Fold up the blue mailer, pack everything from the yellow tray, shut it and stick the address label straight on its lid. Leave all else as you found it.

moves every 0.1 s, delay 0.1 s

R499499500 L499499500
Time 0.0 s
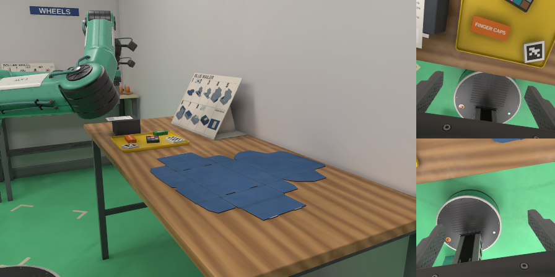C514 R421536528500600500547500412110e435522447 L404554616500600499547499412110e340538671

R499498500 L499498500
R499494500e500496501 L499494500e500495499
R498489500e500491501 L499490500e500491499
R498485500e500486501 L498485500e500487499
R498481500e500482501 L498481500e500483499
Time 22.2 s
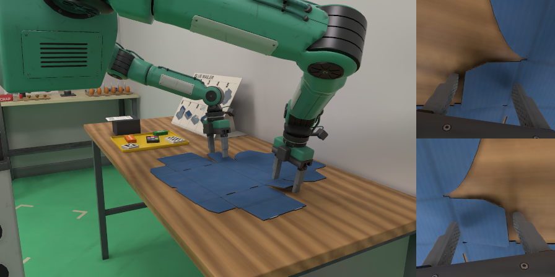C514 R558594492490598516554519418072e550498402 L512596562510598484554481418072e418513589

hold
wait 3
L499499499
L498499498
hold
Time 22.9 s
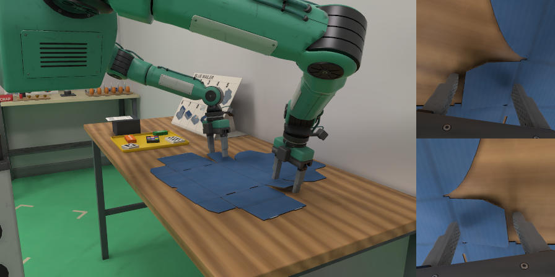C514 R558594492490598516554519418072e550498402 L512596562510598484554481418072e418513589

L499499499
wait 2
R496499503501500501500 L502499495499500500500
R493497507503500502500 L504497490497500498500
R493489507508500505500 L504490490492500495500
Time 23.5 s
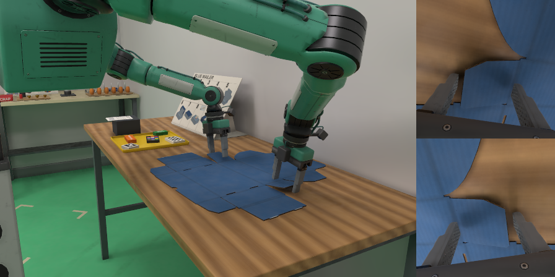C514 R557594493489598516554520418072e550498402 L512596561510598483554480418072e418514588

R495481505513500508500 L502481493488500492500
R494476507515500510500 L504476491486500490500e484499506
R493476509513500509500 L505476490486500491500
R492479511508500505500 L507478489491500494500
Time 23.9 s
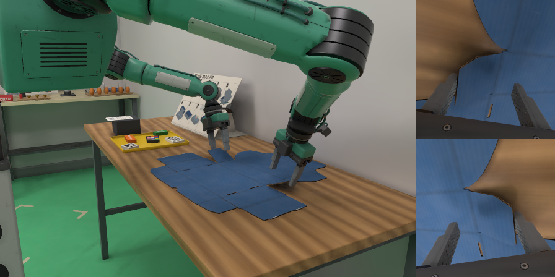C514 R555586496478592534550540423072e549500393 L514588557522592467550460423072e412514591

R491482513e502495505 L508482488
R488484516e503493513 L510484483500500500500
R487486519499500499500e503494519 L512487480502500501500
R485491521e501499521 L513492478
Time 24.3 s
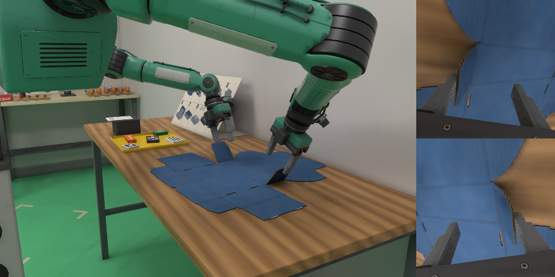C514 R552579501475589538549545425072e550497395 L517581552524589462549455425072e414513591

R484497522e500501524 L514497476
R485506520e498506523 L513506479
R487513517 L510514483
R491520510 L506521488
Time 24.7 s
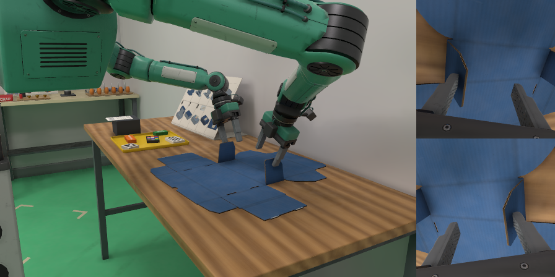C514 R546578511476590537550544425072e550497404 L524580543524590463549456425072e421514587

R495524505499500499500 L503523493501500500500
R497523501 L501522497
R498518500 L499518499501500501500
R500510499 L499510500
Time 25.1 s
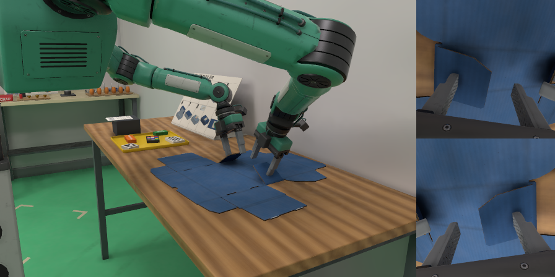C514 R543589514477590536550543425071e547504409 L526590539523590464549457424072e425519582

R500502499499500500500 L499502501
R501490497497500498500 L497490503503499501500
R503480494494500496500e506480504 L495479506506499503500e504483508
R505476488491500494500 L491476509509500506500
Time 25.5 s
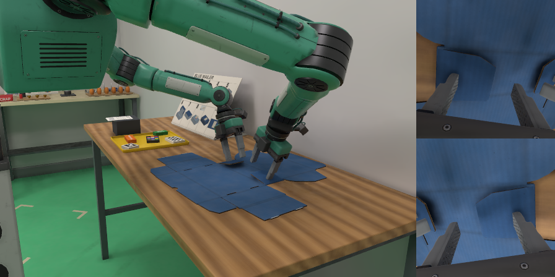C514 R543589513478591534550541424072e548503410 L525591540522591466550460424072e425518583

R503480481489500492504 L484480509511500508504
R489487473489500492500 L471487499511500508500
R473493467490500494500 L459494487510500507500
R466499462492500495500e503490489 L452500484508500505500
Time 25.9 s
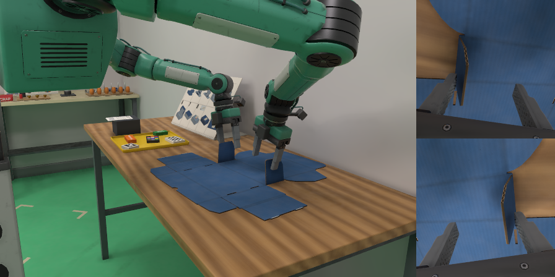C514 R543581506488597520554524419076e551492409 L518583542513597480554477419076e425510587

R467502460494499496506e502493486 L450503486505501503505
R469504460496499498500e501497481 L450505488504501503500
R469505459496500498504e501498480 L450505488504500503505
R469505458496500498500 L450505487503500503500
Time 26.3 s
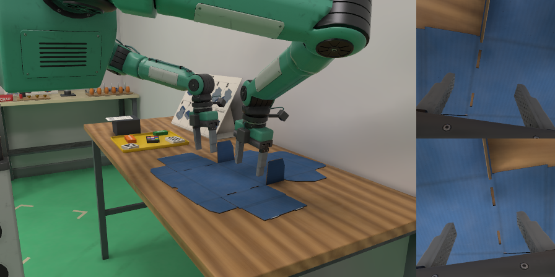C514 R527582487494599510555512417086e552488399 L494584536507599491554488417086e413510592

R470504459496500498504 L450505488503500503504e478501506
R470505459496500498500 L450506488504500503500e479500505
R471505461496500498500 L453506488504500503500e481502503
R482503476 L472503493
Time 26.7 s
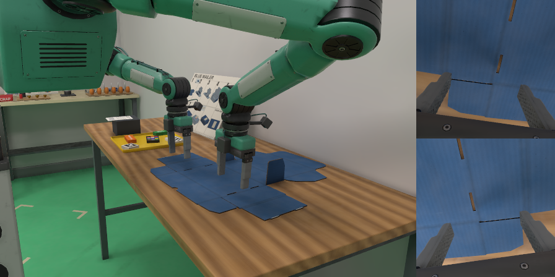C514 R516585471497600505555506417090e552489393 L475586531503600495555494417090e405510594

R494500492 L490500498
hold
hold
hold
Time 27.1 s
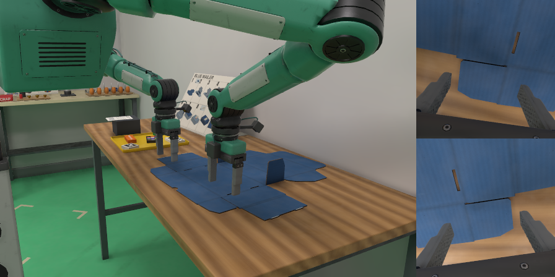C514 R512586465498600503555504417090e551490390 L468587530502600497555497416090e402511594

R499499499
hold
R499500498
hold
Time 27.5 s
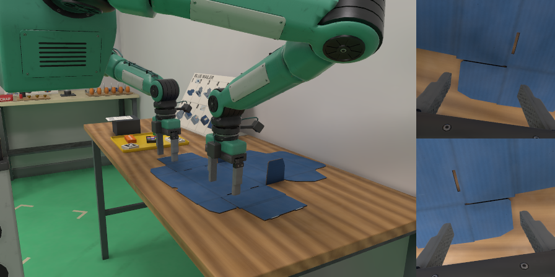C514 R512585465498600503555504417090e551490390 L468587530502600497555497416090e402511594

hold
hold
R499516500 L499516499
R499530499 L499531498
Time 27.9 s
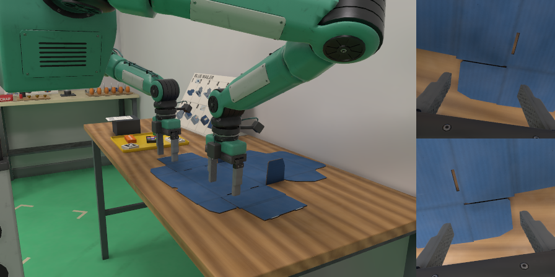C514 R512586465498600503555504417090e551490390 L469588530502600497555496416090e402511594

R499528498 L499528499
R499517499 L499516499
R499507500 L498507499
hold
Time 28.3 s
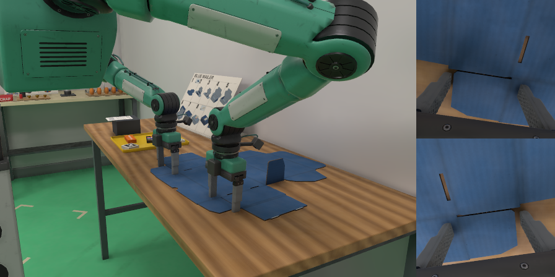C514 R512597465498600503555503417090e550497392 L468598529502600497555496417090e402516592

R497501502 L500502498
R496501504 L501502496
R496501503501500500489 L501502496500500500489
L501502497
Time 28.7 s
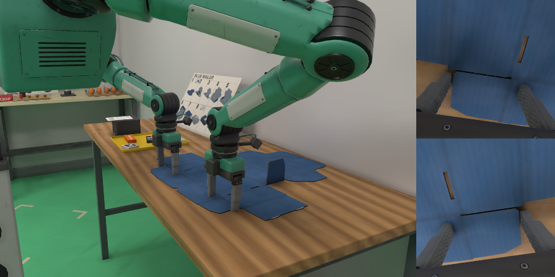C514 R511597465499600503555503417090e550497393 L469598529502600497555496417089e402516592

R498501501
R497501504500499501500
R497501504499499500500 L502502495501500501500
R496498504494499496500e502499522 L502500495506500505500
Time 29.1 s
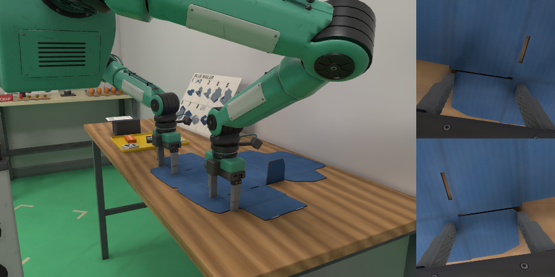C514 R512597465499600502555502417082e549497392 L468598529502600498555497417082e402516592

R496496504489499493507e502498537 L502497495512500508506e534503490
R496495504486499491500e500499545 L502496495514500510500e541503486
R496494505487499491500 L503496494513500509500
R495490507496499498500 L504492493504500503500
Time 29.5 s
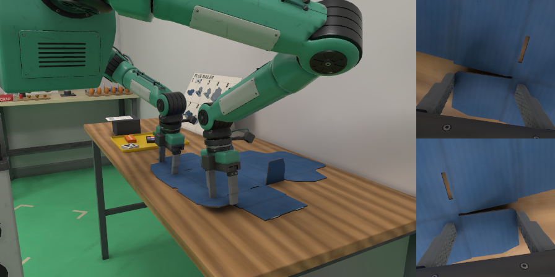C514 R511594465512597481553478418081e550496409 L469595529488598518554522419081e417517587

R494486508508499505500 L504487491492500495500
R493482509515499510500 L506482489485500490500
R493483508517500511490 L505483490483500489490
R500494499516500510500 L498494499485501489500
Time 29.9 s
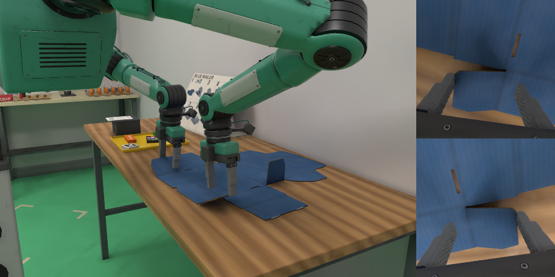C514 R510587467503600495555494417080e551493398 L470589527496600504555506417079e410514591

R506506489514500509500 L492507508486500490493
R506517488513500509500e494503458 L492518510487500492500
R505520489511500508500 L493520509488500493500
R503513494507500504500 L495513505493500495500
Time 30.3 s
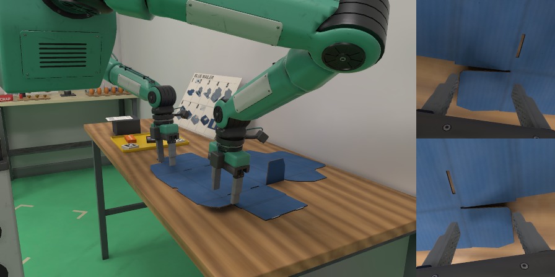C514 R513592463492599512555515418072e550493384 L467593531507599488555486417072e396513595

R501504498
hold
hold
hold
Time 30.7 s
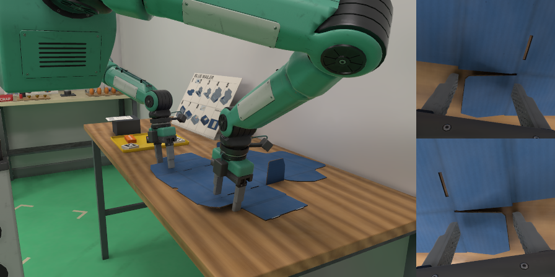C514 R513594463490598516554519418072e548494379 L467596532510598484554481418072e391513595

R499499499
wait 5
R499500501
hold
hold
